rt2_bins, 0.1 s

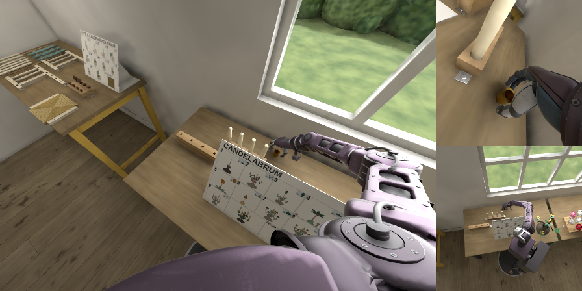R 479 -384 34, 0 0 -100, 86 51 0, 46, tips 12 10 104, 20 68 105, 5 68 105, -8 34 55, -18 33 50. Base. Camera 121 -17 698, 56 -11 -82, -19 -98 0

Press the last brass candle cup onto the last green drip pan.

0 128 128 128 128 128 128 183 128 133 128 128 123 128 128 123 128 128 128 128 128 128 128 128 128 128
